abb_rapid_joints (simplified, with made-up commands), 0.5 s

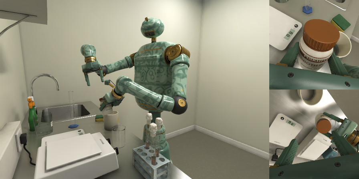R joints 69 16 -51 90 -147 128 145, 458 -21 321, -6 37 -93, -80 54 27, 79. L joints 22 25 -28 113 -150 92 -58, 426 69 178, 24 -66 -71, -95 -33 -1, 62. Torso joints 510. Camera 697 823 406, -52 -84 -15, -85 53 0
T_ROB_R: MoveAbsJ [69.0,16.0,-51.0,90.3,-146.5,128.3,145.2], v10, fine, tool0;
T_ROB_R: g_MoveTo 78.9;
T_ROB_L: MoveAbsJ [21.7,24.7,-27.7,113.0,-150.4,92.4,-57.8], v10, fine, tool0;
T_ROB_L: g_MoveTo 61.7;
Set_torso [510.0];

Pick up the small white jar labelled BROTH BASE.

T_ROB_R: MoveAbsJ [69.0,16.0,-51.0,90.4,-146.5,128.4,145.3], v10, fine, tool0;
T_ROB_L: MoveAbsJ [33.1,20.3,-34.9,101.3,-146.2,95.5,-64.7], v100, fine, tool0;
T_ROB_L: g_MoveTo 51.5;
